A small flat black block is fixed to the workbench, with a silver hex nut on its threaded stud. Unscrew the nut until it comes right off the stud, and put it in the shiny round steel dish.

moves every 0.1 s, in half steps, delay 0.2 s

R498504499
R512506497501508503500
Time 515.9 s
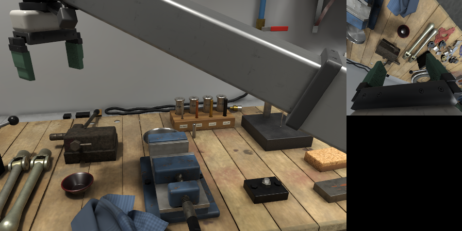C523 R441533379500600500442500418094e460494367

R535512496503518508496
R567520492505526509500
R590526490502530505495
R603528489501532503500
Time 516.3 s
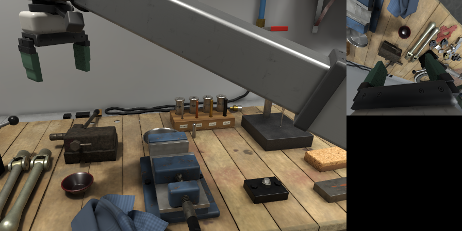C523 R449535378496600502434499425090e469496365

R610528490499530502496
R610528488498530499500
R611528486497530497495
R611528486496532494500
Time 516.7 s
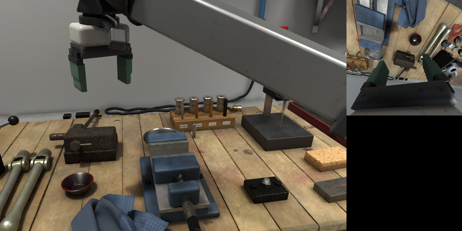C523 R472540376495600503419497441081e492501362

R613528487494532493495
R610528488496532494500
R610528488497532497496
R610528488499532497500
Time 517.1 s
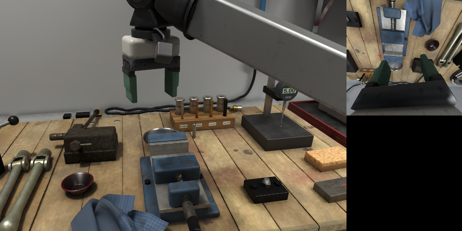C523 R495546373499600500408499461071e513507360

R609528485499532497495
R609530487501534498500
R609532487500534500500
R608538489500534500500
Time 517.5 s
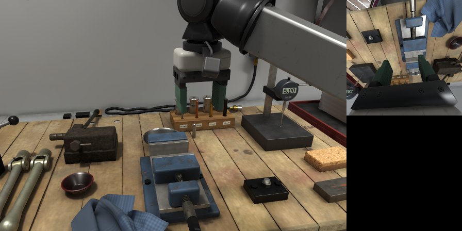C523 R519551371500600500401500484062e536512357

R606546488498532499500
R599556489499532497500
R593566489501534498497
R577578490500532500500
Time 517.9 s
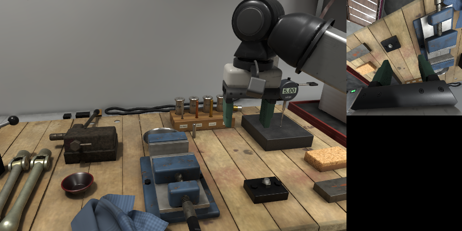C523 R541560369500600499400500508062e557521354

R558588493500530500500
R534582498500526500500
R516566498501518498500
R503544499501510498500
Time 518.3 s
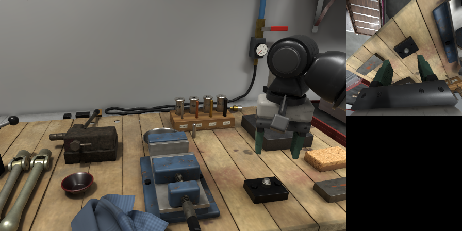C523 R554577368500600500404500529059e571536352

R498520499
hold
hold
hold
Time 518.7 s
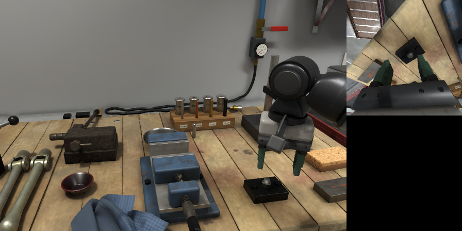C523 R555582368500600500406500534059e571541351

hold
R496504500
R494504499
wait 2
R497504501500500500489
R494514508
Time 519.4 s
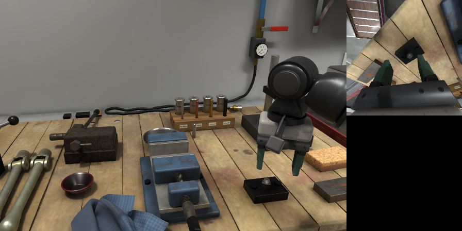C523 R555582368500600500406500534059e571541351

R489526515500502500477
R487536520
R486542522500502500496
R490544517
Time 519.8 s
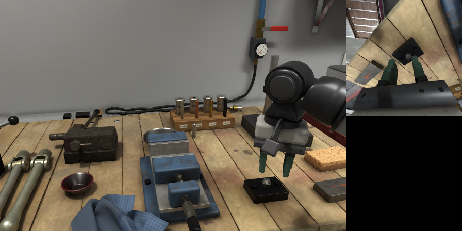C523 R553586370500600500406500534036e570545354

R494542508500502500500
R497534501
R497526501
R498514499
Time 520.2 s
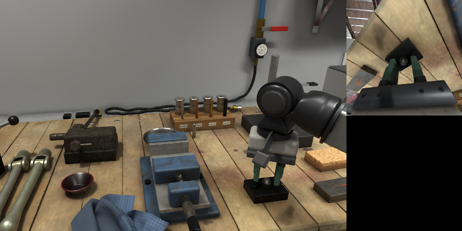C523 R552594373500600500406500535032e569550356

R498506499
hold
R496502500500500500468
hold
hold
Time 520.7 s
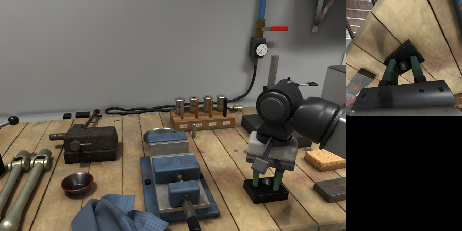C523 R552596373500600500406500535032e569553356

hold
hold
hold
hold
hold
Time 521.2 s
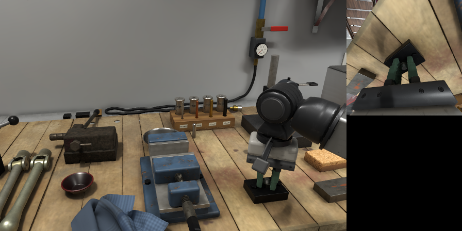C523 R552596372500600500406500535017e569553356

R496502500502454501500
R496500500502408501500
R496500500500384500500
R496500500500382500500
R496500500500380500500
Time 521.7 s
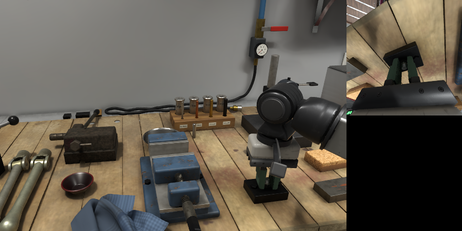C523 R552596372500600500401500486017e569553356

R496500500500382500500
R496500500500382500500
R496498500500382500500
R496498500500382500500
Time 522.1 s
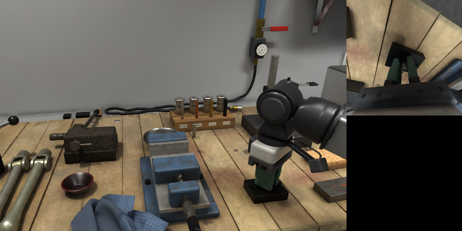C523 R552596372500600500444500417017e569553356

R496498500500382500500
R496498500500382500500
R496498500500382500500
R496498500500382500500
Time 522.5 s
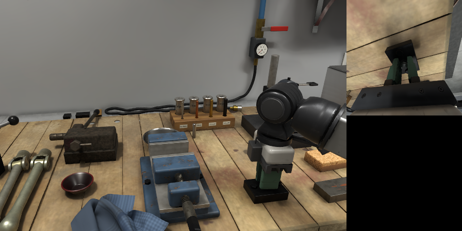C523 R552596372500600500523500403017e569553356

R496498500500382500500
R496496500500382500500
R496496500500382500500
R496496500500382500500
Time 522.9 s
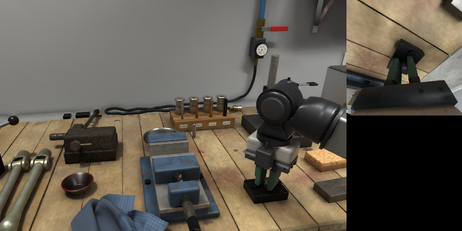C523 R552596372500600500587500451017e569553356

R496496500502382501500
R496496500502382501500
R496496500500390500500
R496496500500428500500
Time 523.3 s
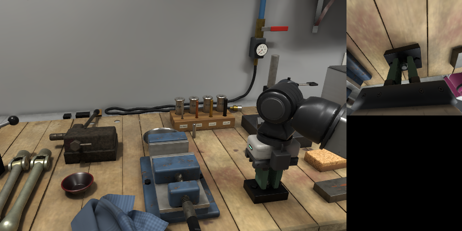C523 R552596372500600500598500522017e569553356

hold
hold
hold
R497498501500500500512
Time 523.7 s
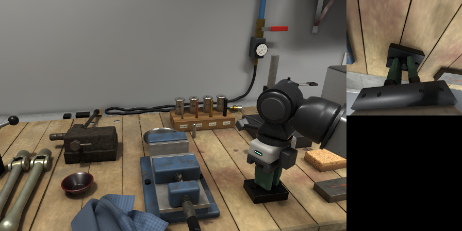C523 R552596372500600500580500560017e569553356

R497500501500508500500
R497502501500544500500
R498502499500586500500
R498504499500608500500
R498502499500614500500
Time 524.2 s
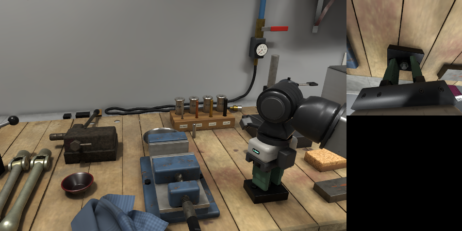C523 R552596373500600500590500543029e569553356

R498502499500614500500
R498502499500614500500
R496502498500614500500
R496502500500614500500
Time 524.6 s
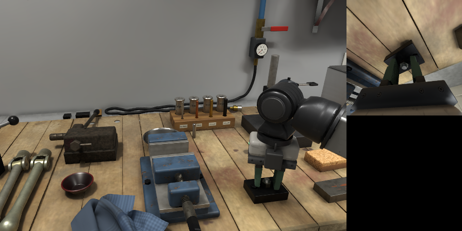C523 R552596372500600500590500455029e569553356

R497502501500614500500
R497502501500614500500
R498502499498612499500
R498502499498612499500
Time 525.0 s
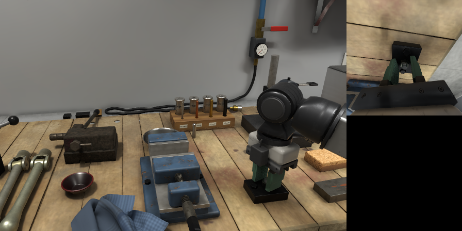C523 R552596373500600500529500404029e569553356

R498504499500614500500
R496502498500614500500
R496502498500614500500
R497502501500614500500
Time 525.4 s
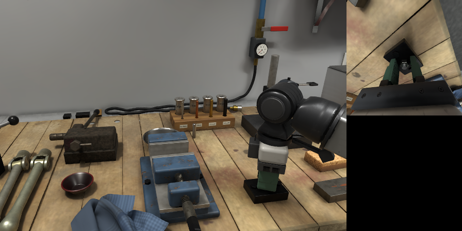C523 R552596372500600500452500412029e569553356

R498502499500614500500
R498502499500612500500
R498502499500612500500
R497502501500614500500
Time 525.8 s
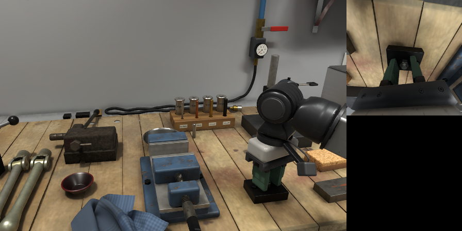C523 R552596372500600500403500474029e569553356

R497502501500614500500
R498502499500614500500
R498502499500614500500
R496502498500614500500
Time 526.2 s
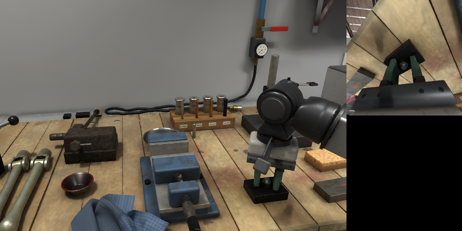C523 R552596373500600500414500552029e569553356

R496502500500614500500
R497504501500606500500
R498504499500568500500
R498502499500528500500
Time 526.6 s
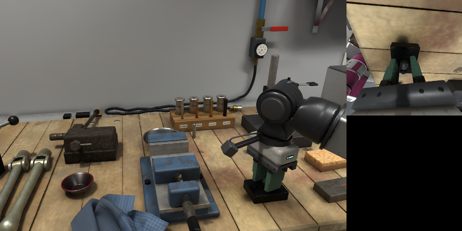C523 R552596373500600500477500597029e569553356

hold
R497502501500500500471
R498502499
hold
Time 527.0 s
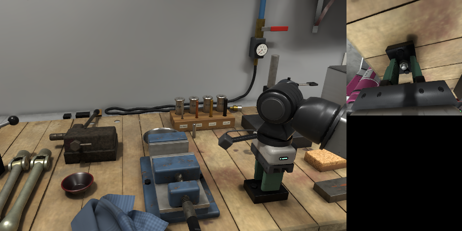C523 R552596373500600500489500599029e569553356

hold
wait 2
R497502501500454500500
R497500501500410500500
R497500501500388500500
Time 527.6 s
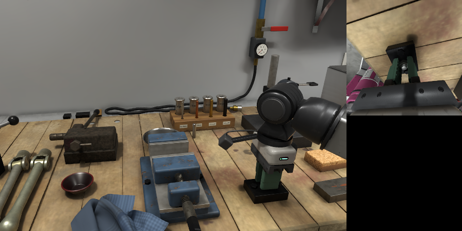C523 R552596372500600500487500599017e569553356

R497500501500386500500
R497500501500386500500
R497500501500386500500
R497500501500386500500
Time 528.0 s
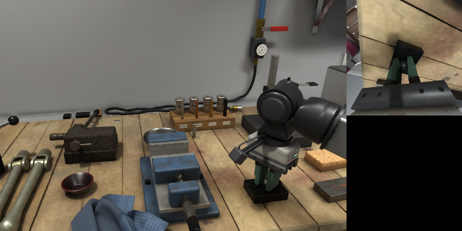C523 R552596372500600500421500561017e569553356

R497500501500386500500
R497500501500386500500
R497498501500384500500
R497498501500384500500
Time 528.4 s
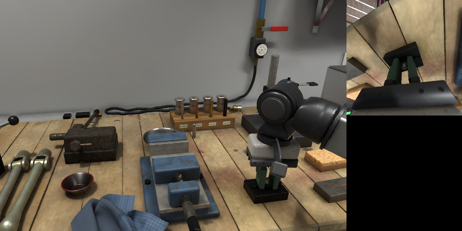C523 R552596372500600499401500486017e569553356

R496498500502386501500
R496498500502386501500
R496498500500386500500
R497498501500386500500
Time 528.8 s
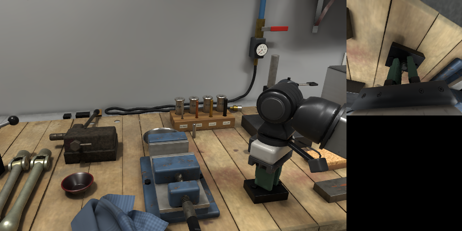C523 R552596372500600500442500418017e569553356

R497498501500386500500
R496498500500386500500
R496496500502386501500
R496496500502386501500
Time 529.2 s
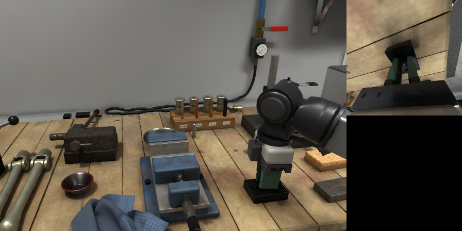C523 R552596372500600500519499402017e569553356

R496496500500386500500
R496496500500386500500
R496496500500386500500
R496496500500386500500
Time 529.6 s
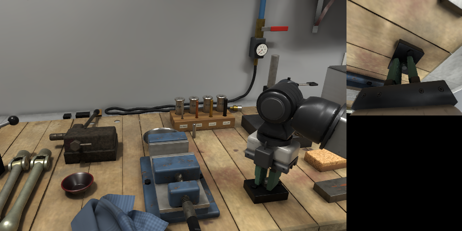C523 R552596372500600500584499446017e569553356

R496496500500386500500
R497496501500386500500
R497496501500394500500
R497496501500432500500
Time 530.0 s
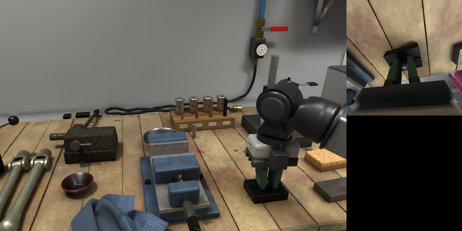C523 R552596372500600500597500524017e569553356

R496496500500472500500
hold
hold
R498498499502502501512
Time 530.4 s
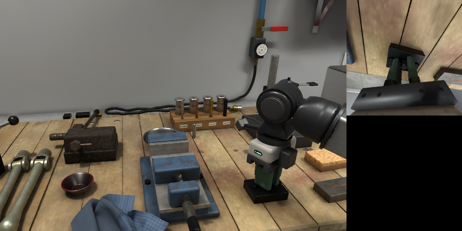C523 R552596372500600500580500560017e569553356

R498500499500508500500
R498502499500546500500
R498502499500586500500
R498502499500610500500
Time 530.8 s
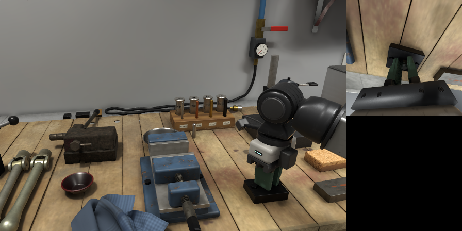C523 R552596372500600500582500557029e569553356

R498502499500614500500
R498502499500614500500
R498504499500614500500
R498504499500614500500
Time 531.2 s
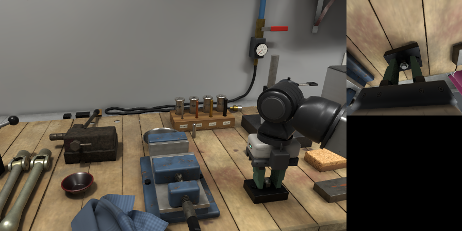C523 R552596372500600500599500484029e569553356

R496502498500612500500
R496502500500612500500
R497502501500614500500
R497502501498614499500
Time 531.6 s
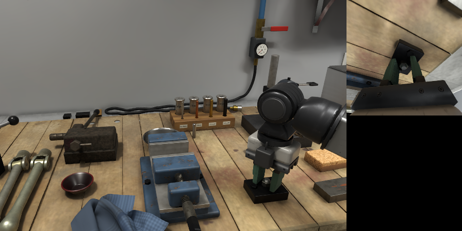C523 R552596372500600500557500418029e569553355

R498502499498614499500
R498502499500614500500
R498502499500614500500
R498502499500614500500
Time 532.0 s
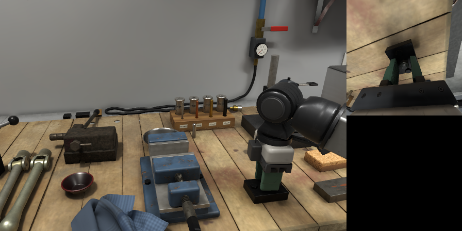C523 R552596372500600500480500402029e569553356

R496502498500612500500
R496502498500612500500
R497502501500614500500
R497502501500614500500
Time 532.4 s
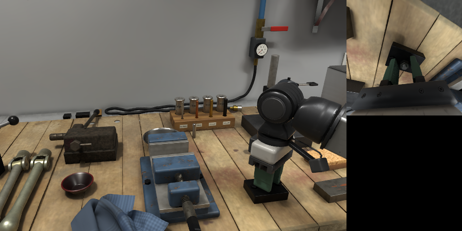C523 R552596372500600500416500446029e569553355

R498502499500614500500
R498502499500614500500
R498502499500614500500
R497502501500614500500
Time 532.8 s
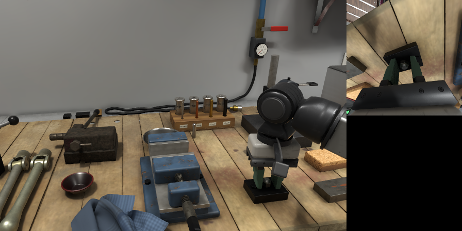C523 R552596372500600500403500524029e569553355

R497502501500612500500
R498502499500612500500
R496502498500606500500
R496502498500570500500
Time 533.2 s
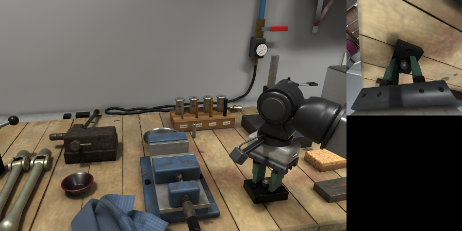C523 R552596372500600500449500586029e569553356

hold
R498502499500504500500
R498502499500500500471
hold
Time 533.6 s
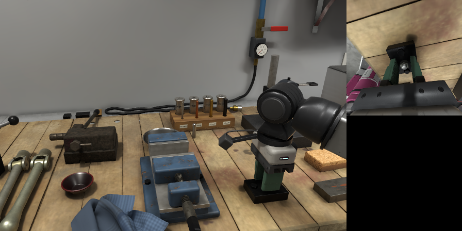C523 R552596372500600500488500599029e569553355

R497502501
hold
hold
hold
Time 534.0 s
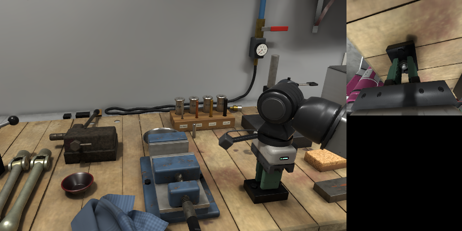C523 R552596372500600500488500599017e569553356

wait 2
R498502499500456500500
R498502499500410500500
R498502499500388500500
R498502499500388500500
R498502499500386500500
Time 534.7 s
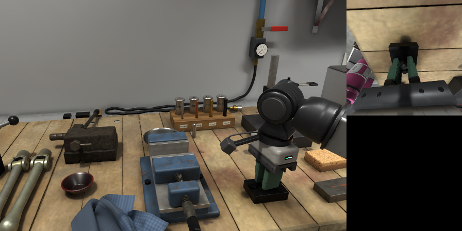C523 R552596372500600500450500587017e569553356

R498500499500386500500
R498500499500386500500
R498500499500386500500
R498500499500386500500
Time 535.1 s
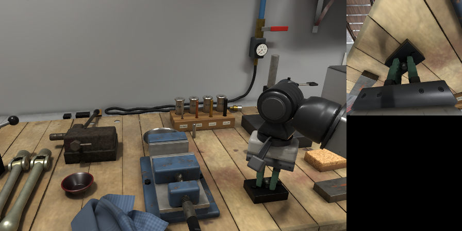C523 R552596372500600500403500525017e569553356

R498500499500386500500
R498500499500386500500
R498500499500388500500
R498500499500388500500
